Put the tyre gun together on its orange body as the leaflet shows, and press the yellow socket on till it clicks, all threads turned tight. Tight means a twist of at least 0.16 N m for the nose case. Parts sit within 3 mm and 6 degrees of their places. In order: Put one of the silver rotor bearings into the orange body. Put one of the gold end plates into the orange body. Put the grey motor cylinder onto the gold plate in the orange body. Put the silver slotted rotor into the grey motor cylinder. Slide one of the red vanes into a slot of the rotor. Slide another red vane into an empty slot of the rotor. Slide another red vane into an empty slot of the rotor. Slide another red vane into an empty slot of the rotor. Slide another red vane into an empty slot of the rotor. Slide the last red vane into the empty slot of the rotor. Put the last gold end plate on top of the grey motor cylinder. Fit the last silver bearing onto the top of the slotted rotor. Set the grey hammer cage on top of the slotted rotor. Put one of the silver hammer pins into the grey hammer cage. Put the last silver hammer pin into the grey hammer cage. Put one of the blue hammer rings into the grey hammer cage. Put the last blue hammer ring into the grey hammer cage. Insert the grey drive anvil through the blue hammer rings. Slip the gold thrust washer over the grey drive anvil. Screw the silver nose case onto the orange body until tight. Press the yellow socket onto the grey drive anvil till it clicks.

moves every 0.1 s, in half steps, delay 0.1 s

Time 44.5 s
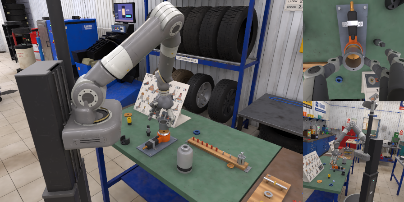C524 R517655531501600501437499578053t500460676i530595676m500537678r470595676e515513465

R498512498
R500506498
R500502500
R500498500
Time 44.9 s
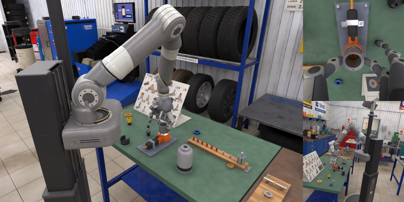C524 R517659531501600501437499578053t500460676i530595676m500537678r470595676e516514466

hold
hold
R500500500
R500504500
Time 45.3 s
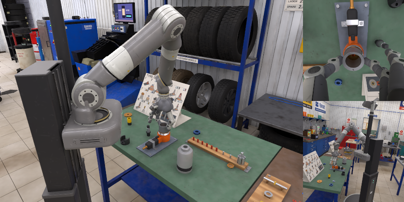C524 R517659531501600501437500578053t500460676i530595676m500537678r470595676e516515466

R500506500
R498506500
hold
hold
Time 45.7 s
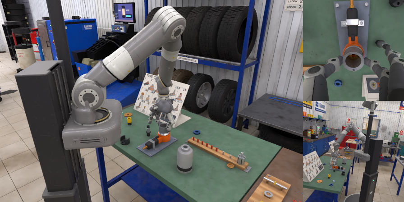C524 R517661531501600501437500578053t500460676i530595676m500537678r470595676e517516467

R500498500
hold
R500500500t500512498m500482496
Rt500504499m500494499
Rt500499500m500501500
Rt500498500m500502500
Rt500497500m500503500
Rt500496500m500504500
Rt500495500i500515492m500505500r500515492
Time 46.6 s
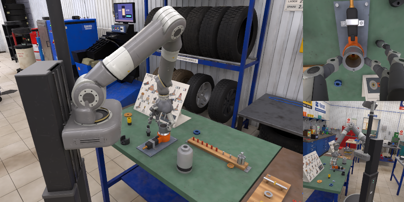C524 R517661531501600501437500578059t500457676i530595676m500540678r470595676e517516467

Rt500497500i500520488m500503500r500520489
Ri500520487r500519488
Ri500515489r500515489
R500498500i500511492r500511491
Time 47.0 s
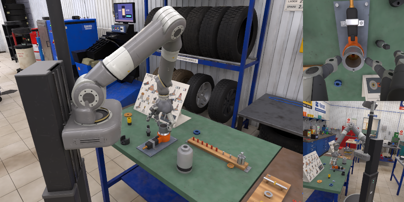C524 R517661531501600501437500578065t500454676i530615664m500543678r470615665e517516467

R500490500
R500482498i500503497r500504497
R500472498i500501499
R500466500
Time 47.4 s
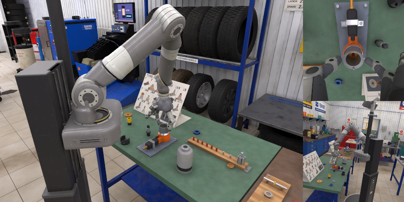C524 R517658531501600501437499578065t500454676i530623658m500543678r470625657e516514466

R500468500i500501499
R500474500
R500484500
hold
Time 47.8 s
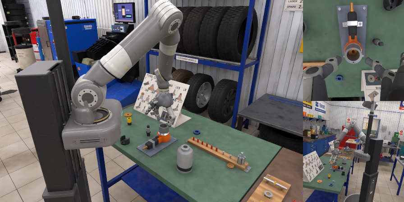C524 R517652531501600501437499578065t500454676i530624657m500543678r470625657e513510464

hold
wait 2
R512492491t500508500m500491500
R529486481t500512500m500488500
R550486466t500512500m500488500e508502458
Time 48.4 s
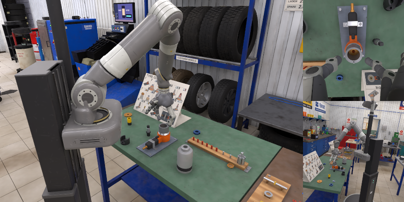C524 R518651531501600501437500578063t500455676i530624657m500542678r470625657e513509462

R568490455t500512500m500487500
R583494446t500512500m500494500
R589496442t500505500m500494500
R591500440t500505500m500496500
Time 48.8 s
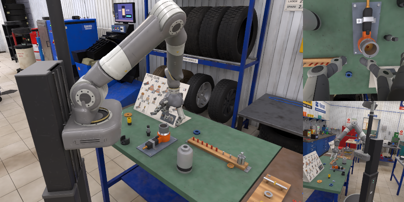C524 R532648521501600501437499578033t500470676i530624657m500527678r470625657e515510452

R591502440500500502500t500503499i500499501m500493498
R593502440t500503500i500501500m500498500
R593502440t500504499i500498502m500493498r500499501e516528455
R591504440t500501500i500500499m500501500r500500499
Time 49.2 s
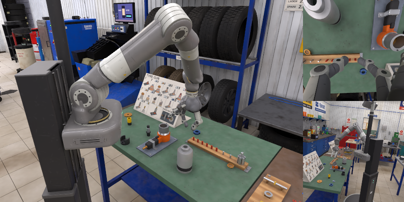C524 R553649508499600502437498578023t500475676i530625657m500521678r470625657e518514441

R591506440
R591506440500500500500i500504496r500502498
R591508442i500503497m500502501r500505496
R591510440500502500500i500503497
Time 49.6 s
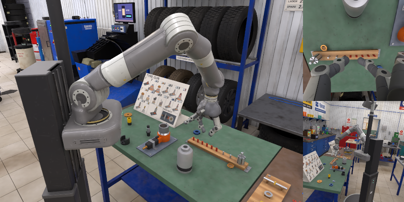C524 R573650494499600502437498578022t500476675i530620661m500522677r470621661e522522433

R591512440r500502498
R591514440i500503497
R589518442500500500500i500503497
R578520450i500506495e522556491
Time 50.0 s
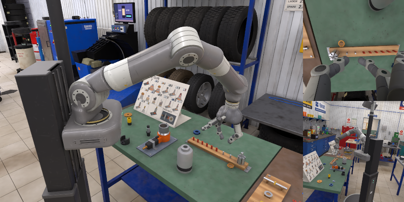C524 R594652481498600502438497578023t500476675i530619662m500523678r470625657e527532429

R562522461
R541522474i500505496
R521518487i500503497
R508510494
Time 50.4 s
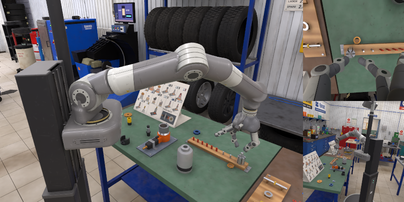C524 R608657471497600503438496578023t500476675i530623658m500523678r470624657e532543428

R502502498500500498500
hold
hold
hold
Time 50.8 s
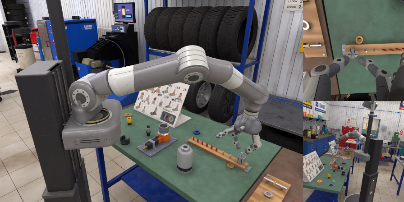C524 R609658471498600503437497578023t500476675i530625657m500523678r470624657e532544428

hold
R502510502
R502518502
R502522502
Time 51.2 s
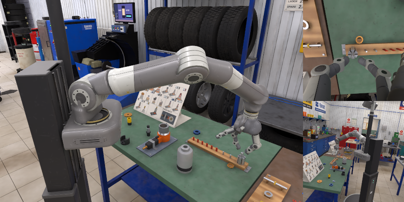C524 R609660471498600502437497578023t500476675i530625657m500523678r470624657e532545429

R500522500
R500518500
R500514500
R500510500
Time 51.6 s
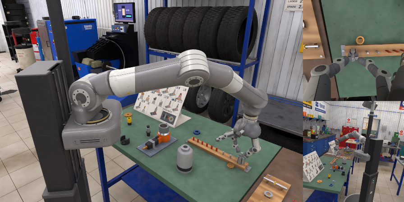C524 R609664471498600502437497578023t500476675i530625657m500523678r470624657e533548429

R498506500
hold
hold
hold
Rt500504501m500495500
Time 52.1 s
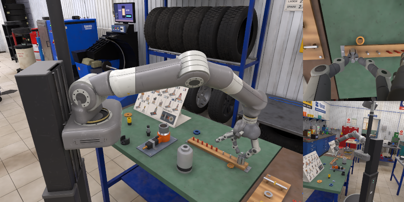C524 R609665471498600502437497578023t500476675i530625657m500523678r470624657e534549429

hold
R500500500t500505500m500494500
Rt500506500m500494500
Rt500506500m500494500
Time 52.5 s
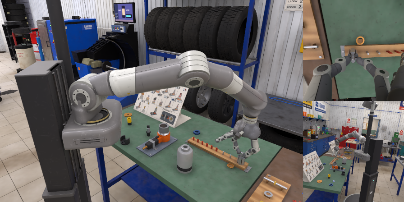C524 R609665471498600502437497578014t500480676i530625657m500517678r470624657e534549429

Rt500501500m500494500
Rt500502499m500498499
Rt500506497i500498502m500492496r500498502
Rt500511496i500493506m500487494r500493506
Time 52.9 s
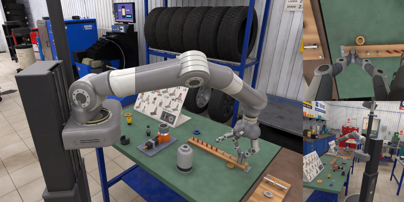C524 R609665471498600502437497578009t500482676i530625657m500514679r470624657e534549429

Rt500513495i500493506m500483492
R500500500i500492506r500492506
Ri500492506r500492506
R500496500i500492506r500492506
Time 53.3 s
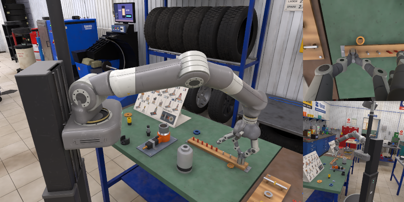C524 R609666471498600502437497578006t500484676i530616664m500513678r470616664e534549429

R500490500i500492505r500492505
R500480500i500492505r500492505
R500472500i500492505r500493504
R500468500i500492505r500492504
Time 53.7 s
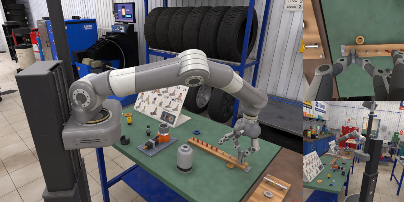C524 R609663471498600503437497578006t500484676i530606670m500513678r470606671e533548429

R500470500i500493504
R500480500r500494503
Rr500494503
R500496500
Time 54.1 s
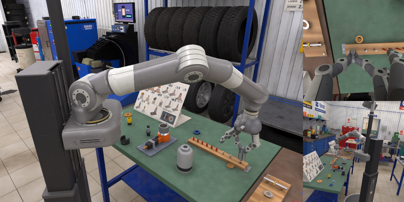C524 R609658471498600503437497578006t500484676i530599675m500513678r470598675e532544429

Ri500498501
hold
R496490502
R492478506
R477466515
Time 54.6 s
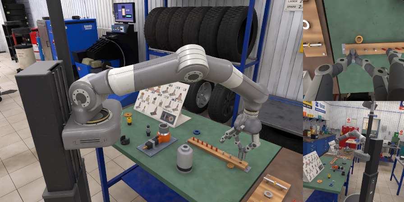C524 R609657471498600502437497578006t500484676i530597676m500513678r470595677e532543429

R455460528
R436458539e476448493
R426462549
R420468552
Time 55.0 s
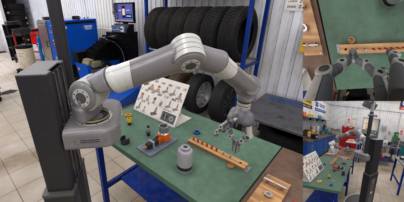C524 R600649477498600502437497578006t500484676i530597676m500513678r470595677e528534428

R417472554
R415476554
R417478554
R417480554502500502500
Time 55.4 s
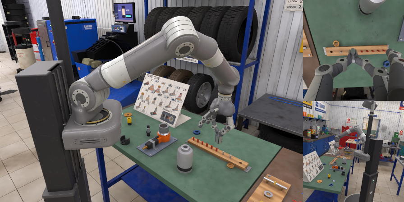C524 R581643489499600502438497578006t500484676i530597676m500513678r470595677e522521430

R417482554e481468513
R416482552e483472515
R415484554e481472523
R415486556
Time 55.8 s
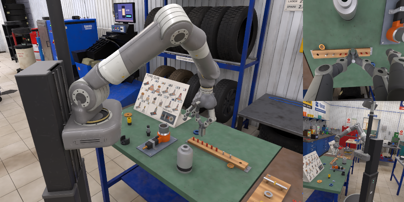C524 R563640501498600503438497578006t500484676i530597676m500513678r470595677e517513434

R415488554
R415488554
R415490554500500504500
R415492554
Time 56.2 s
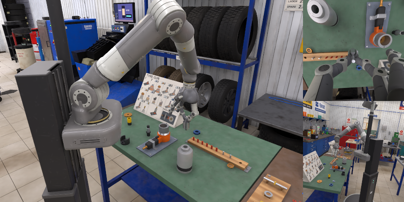C524 R544637514498600503438497578006t500484676i530597676m500513678r470595677e512507441

R415494554
R420498550
R432500545
R450504534
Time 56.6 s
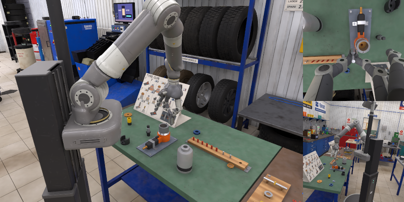C524 R525636526497600503438496578006t500484676i530597676m500513678r470595677e509504451

R469508521e505506514
R484506509502500500500
R494502502
hold
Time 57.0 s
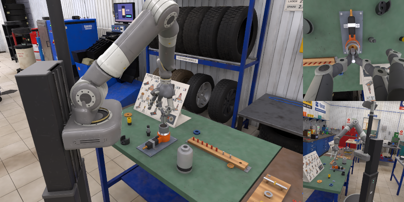C524 R517638531497600503438496578006t500484676i530597676m500513678r470595677e509504455

hold
R500502498502498500500
R498506498502498498500
R498510500
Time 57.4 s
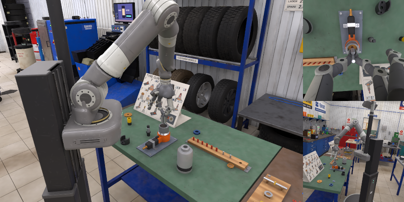C524 R517638531497600504437495578006t500484676i530597676m500513678r470595677e509504455

R500514502
R500518500
R500522500
R500524500
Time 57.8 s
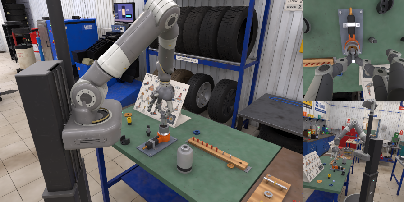C524 R517642531498600504437496578006t500484676i530597676m500513678r470595677e510505457

R500524500
R500524498
R500520498
R498516500
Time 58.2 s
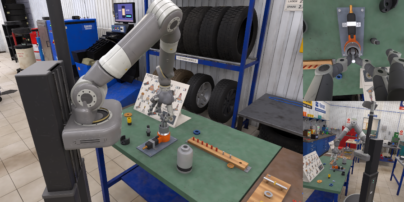C524 R517648531498600504437496578006t500484676i530597676m500513678r470595677e512508459

R500512500
R500508500
R500504500
hold
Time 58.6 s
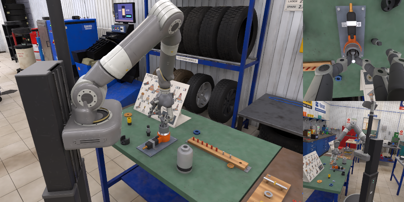C524 R517651531498600504437496578006t500484676i530597676m500513678r470595677e514510461

hold
R500504498
R500512498
R500512500
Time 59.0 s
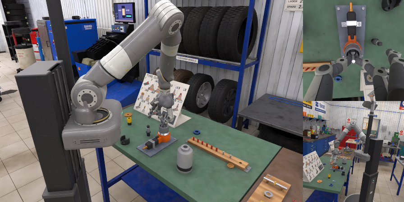C524 R517653531498600504437496578006t500484676i530597676m500513678r470595677e514511461

R498506500
R498502500
hold
hold
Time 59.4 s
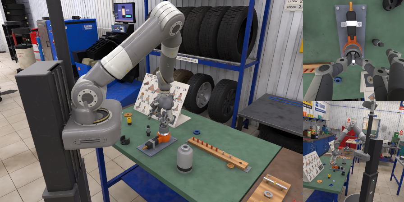C524 R517654531498600504437496578006t500484676i530597676m500513678r470595677e515512462

Rt500509497m500487495
Rt500503499m500496499
Rt500499500m500501500
R500500500t500498500m500502500
R500500500t500497499m500503499
Rt500496499m500504499
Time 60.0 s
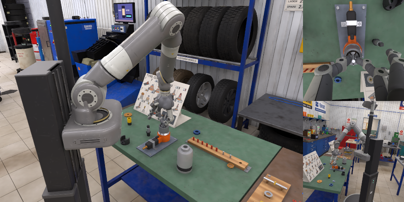C524 R517654531498600504437496578010t500482676i530597676m500515678r470595677e515512462

Rt500495500i500513492m500505500r500515492
Rt500497500i500517490r500522487
Ri500516490r500522486
R500494500i500515489r500515489
